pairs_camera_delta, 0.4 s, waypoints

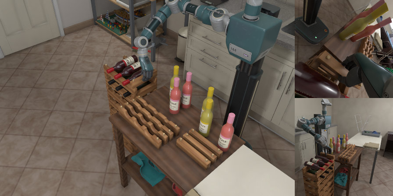R -18 -137 1736, -29 71 65, 63 65 -43, 23, tips 15 29 125, 23 67 125, 4 67 125, -13 73 122, -28 75 109. Base. Camera 1146, -1 -74 -67

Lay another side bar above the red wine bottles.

position x=+0 y=+4 z=+4 rotation rx=-0.1 ry=+0.0 rz=+0.0 grip=-8 thumb thumb_x=+0 thumb_y=+1 thumb_z=+0 index index_x=+0 index_y=-1 index_z=+0 middle middle_x=+0 middle_y=-1 middle_z=+0 little little_x=+0 little_y=+0 little_z=+0 | base forward=+0 left=+0 turn_left=+0.0
